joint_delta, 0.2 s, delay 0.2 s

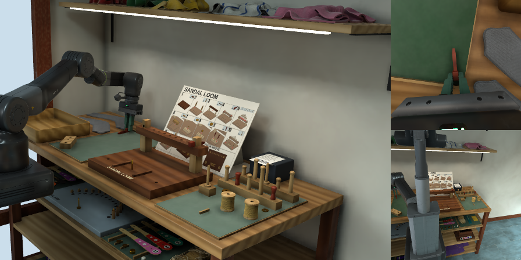R joints -26 81 18 2 89 -166, 746 277 25, -14 -3 -99, -20 98 0, 13. Torso joints 480. Base. Camera -520 -1515 626, 66 70 -26, 73 -68 5

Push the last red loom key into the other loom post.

R501498505500497499487 B500500500
